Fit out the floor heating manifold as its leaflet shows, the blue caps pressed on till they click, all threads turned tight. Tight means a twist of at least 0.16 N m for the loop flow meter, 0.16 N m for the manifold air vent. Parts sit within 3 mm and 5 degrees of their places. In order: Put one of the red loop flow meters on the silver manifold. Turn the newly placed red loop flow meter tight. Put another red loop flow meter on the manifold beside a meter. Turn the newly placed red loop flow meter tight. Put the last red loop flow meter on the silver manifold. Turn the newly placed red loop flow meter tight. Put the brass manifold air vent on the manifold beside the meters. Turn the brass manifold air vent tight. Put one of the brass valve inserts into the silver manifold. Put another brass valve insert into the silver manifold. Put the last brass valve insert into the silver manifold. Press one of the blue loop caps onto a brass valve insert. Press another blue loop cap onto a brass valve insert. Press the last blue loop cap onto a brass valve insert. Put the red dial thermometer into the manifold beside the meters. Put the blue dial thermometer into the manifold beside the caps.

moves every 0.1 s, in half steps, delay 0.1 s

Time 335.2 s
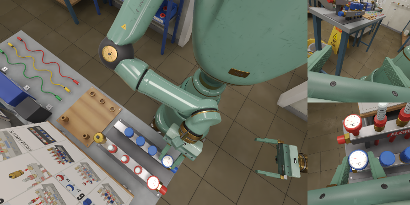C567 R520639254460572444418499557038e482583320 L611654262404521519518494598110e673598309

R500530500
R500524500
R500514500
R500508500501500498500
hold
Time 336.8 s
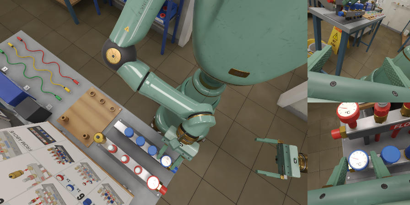C567 R520643254461573444418500557048e482583321 L611654262404521519518494598110e673598309

R473422516500490500540
R457418527500486500531
R447426535500484500500
R440432538500486500500
R441440536502488501500
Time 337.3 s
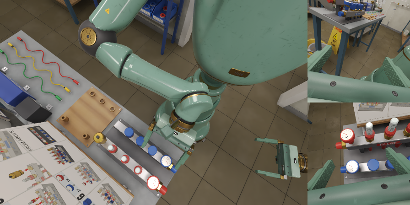C567 R512626260466573440413500549110e468574327 L611654262404521519518494598110e672598309

R453454529502490501500
R467468522500492500500
R479480515500494500500
R486488507
R493494503
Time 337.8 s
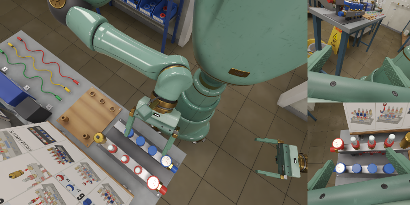C567 R502615267472573438409500541110e456563337 L611654262404521519518494598110e672598309

hold
hold
hold
hold
hold
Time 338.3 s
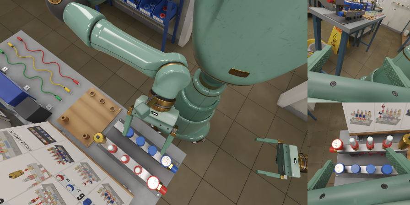C567 R501615267472573438409500541110e455562338 L611654262404521519518494598110e672598309

hold
hold
hold
hold
